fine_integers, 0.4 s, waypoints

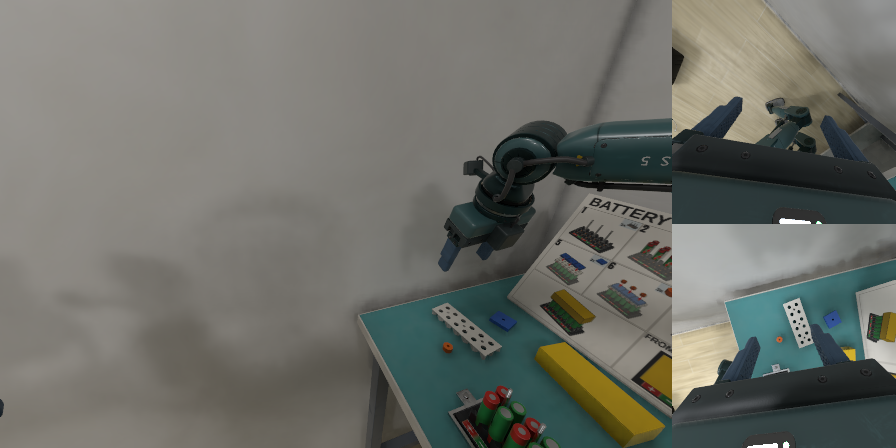R 550 -107 201, 35 9 -93, 51 -86 10, 72. L 141 469 140, 0 0 -100, 87 -50 0, 110. Base. Head 14 25. Camera 119 22 446, 88 22 -42, 24 -97 0
55027,-10671,20084,29651,8406,5776,7170,14076,46865,14045,-27184,-15695,40,11000,0,0,0,2445,4329

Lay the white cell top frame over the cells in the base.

57980,-15044,5397,29598,10591,18,7170,14082,46864,14047,-27185,-15694,38,11000,30,11,2,2445,4328
